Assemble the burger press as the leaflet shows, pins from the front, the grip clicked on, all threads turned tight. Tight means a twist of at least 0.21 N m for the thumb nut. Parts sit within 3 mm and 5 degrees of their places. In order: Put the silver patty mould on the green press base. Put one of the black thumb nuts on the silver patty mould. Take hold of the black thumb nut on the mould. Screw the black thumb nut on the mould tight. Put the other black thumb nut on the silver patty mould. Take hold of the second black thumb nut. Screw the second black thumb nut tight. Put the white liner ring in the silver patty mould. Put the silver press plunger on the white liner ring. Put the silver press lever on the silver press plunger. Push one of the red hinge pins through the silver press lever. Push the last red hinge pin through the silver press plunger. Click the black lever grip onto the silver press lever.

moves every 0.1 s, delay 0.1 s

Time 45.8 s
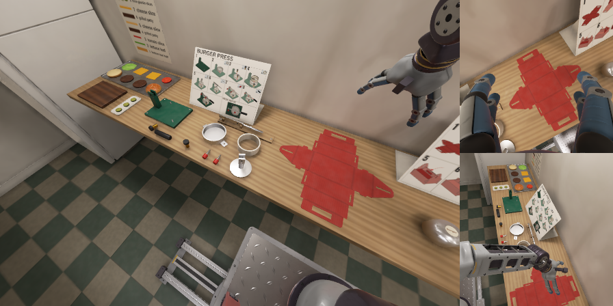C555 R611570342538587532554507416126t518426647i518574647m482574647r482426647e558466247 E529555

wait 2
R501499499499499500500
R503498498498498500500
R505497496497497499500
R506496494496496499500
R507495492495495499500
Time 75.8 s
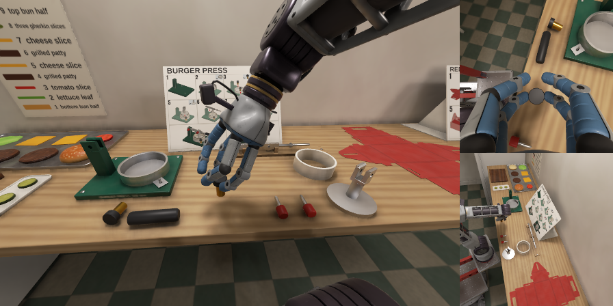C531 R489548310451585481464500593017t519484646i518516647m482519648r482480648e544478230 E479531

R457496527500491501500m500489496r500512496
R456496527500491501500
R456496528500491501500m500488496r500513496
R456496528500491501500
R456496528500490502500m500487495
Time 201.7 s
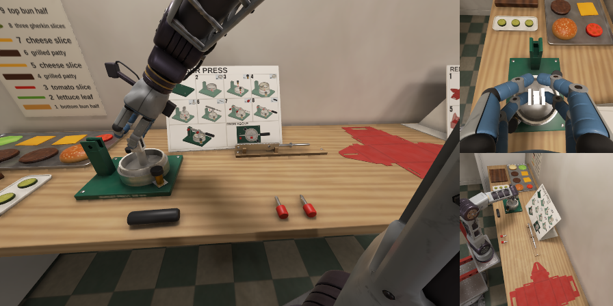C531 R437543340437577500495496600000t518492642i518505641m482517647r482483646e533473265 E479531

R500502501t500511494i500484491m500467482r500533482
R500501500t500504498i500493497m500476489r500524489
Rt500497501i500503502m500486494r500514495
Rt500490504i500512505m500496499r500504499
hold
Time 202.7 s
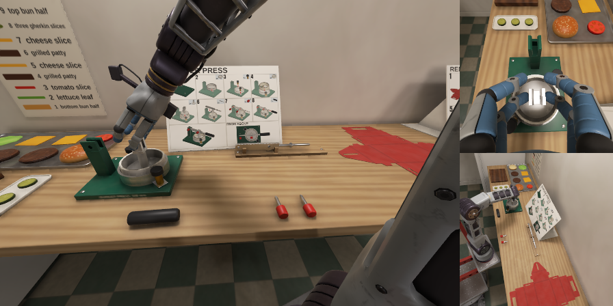C531 R438544340437577499495497600030t518477646i518522646m482522647r482479646e532473266 E479531

Rm500505500
Ri500501500
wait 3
R500494500
R501486500
R508481502500500499500
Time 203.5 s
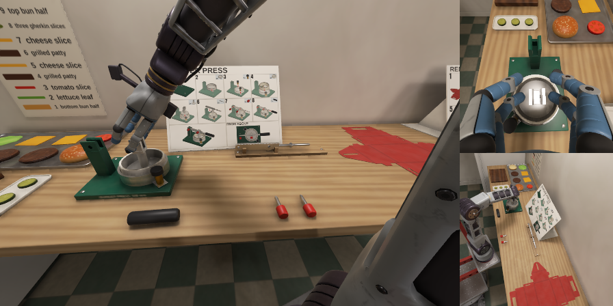C531 R438543340437577499495497600041t518472647i518529646m482528647r482472647e532473266 E479531

R516481506501501498500
R529489511502501496500
R540500515502500494500
R548508518502500493500
R551512519502500493500t500502500i500499500m500498500r500502500
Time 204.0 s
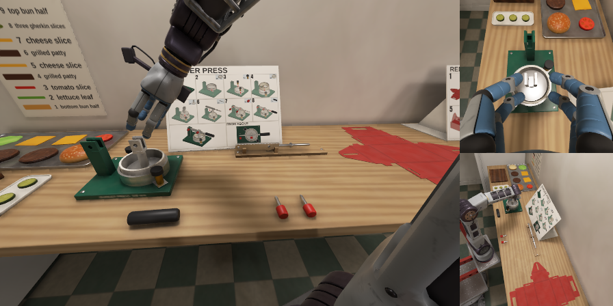C531 R449537344441581501496495600041t518472647i518529646m482528647r482472647e535473263 E479531

R552513519502500493500t500505500i500495500m500495500r500505500
R552514519501500492500t500505500
R551513520500500492500t500504500i500496500m500496500r500504500
R551513520500500492500t500503499i500497499m500496499r500504499
R552513520499500493500t500508498i500489497m500488497r500512497
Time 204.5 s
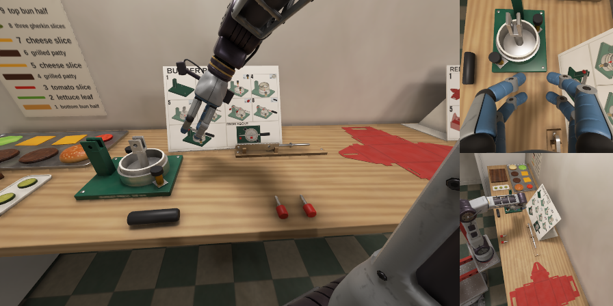C531 R476543354451587503495494600032t518477647i518524646m482524647r482477647e535473263 E479531

R552513520499500493500t500501500i500500501m500499500r500501500
R552514520498500493500t500498501i500501501
R552513519498500494500
R550512519498500494500r500497501
R546511518498500495500
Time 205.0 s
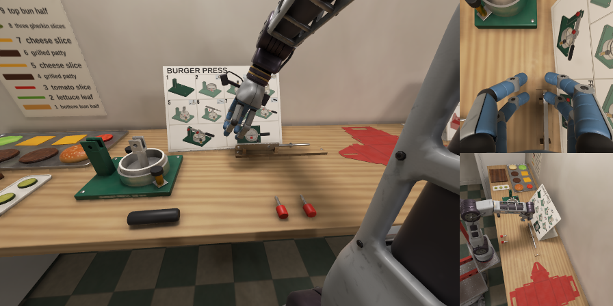C531 R504550364460592501494497600027t518478647i518521646m482521646r482479646e536474271 E479531

R535510514498500496500
R524507509
R511503505499500498500
hold
hold
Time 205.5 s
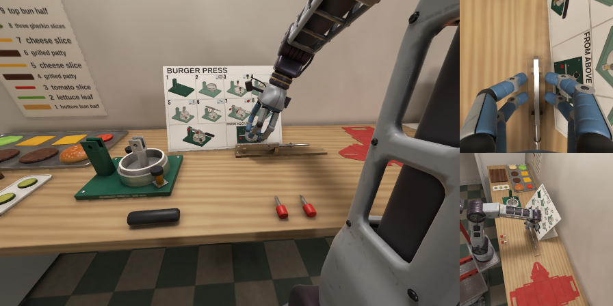C531 R520554370465594498494500600028t518478647i518522646m482521646r482478647e537475279 E479531

hold
R500508499
R500517499
R500523499
R500524499
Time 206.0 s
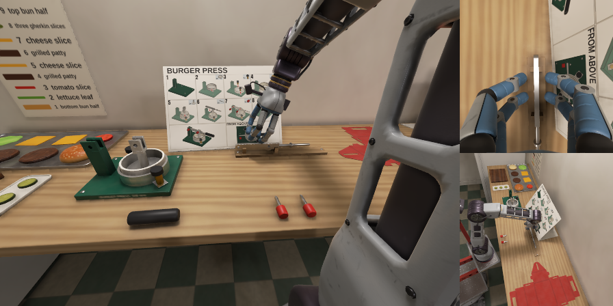C531 R520557370466594498494500600028t518478647i518522646m482521646r482478647e537475279 E479531

R500519500
R500511501
R500505500
hold
hold
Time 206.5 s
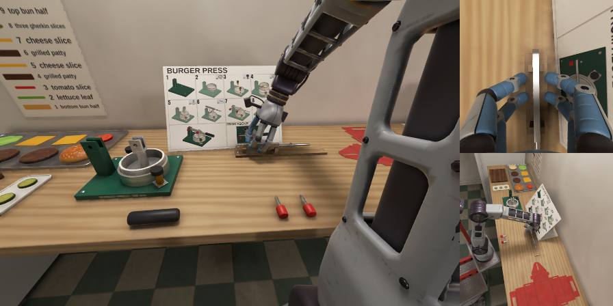C531 R520565370466594498494500600028t518478647i518522646m482521646r482478647e537475281 E479531

hold
Rt500504500i500497500m500497500r500504500
Rt500505500i500496500m500496500r500505500
Rt500505500i500496500m500496500r500505500
Rt500505500i500496500m500496500r500505500
Rt500505500i500496500m500496500r500505500
Rt500505500i500496500m500496500r500505500
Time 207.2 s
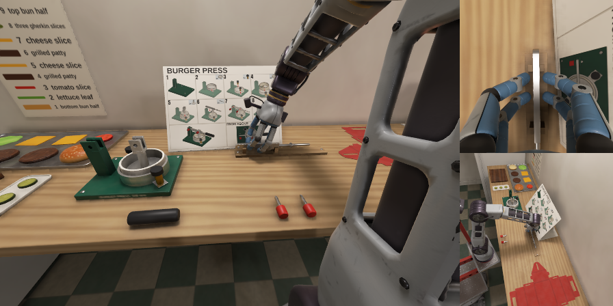C531 R520565370466594498494500600018t518484647i518518646m482517646r482483647e537475281 E479531

Rt500505500i500496500m500496500r500505500
Rt500505500i500496500m500496500r500506500
Rt500500499i500496500m500496500r500506500
Rt500502499i500499500m500499500r500502499
Rt500511495i500485493m500485493r500515492
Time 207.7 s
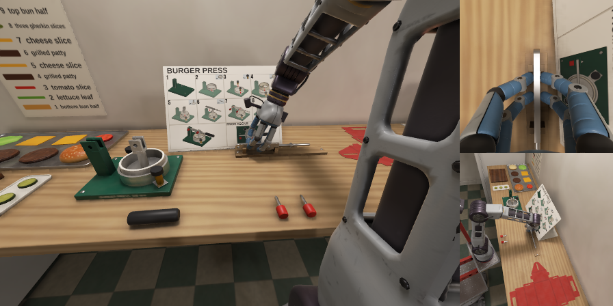C531 R520565370466594498494500600008t518489647i518513647m482513647r482489648e537475281 E479531

Rt500521490i500472485m500472485r500529483
Rt500526485i500464477m500464477r500537475
Rr500536476
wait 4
R501498500
R501496500
R500492500
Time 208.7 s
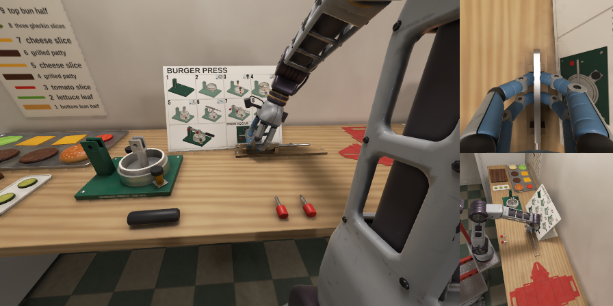C531 R520565369466594498494500600004t518492646i518511646m482511646r482491646e537475281 E479531

R500487500
R500480500
R500476500
R500476500
R500482500
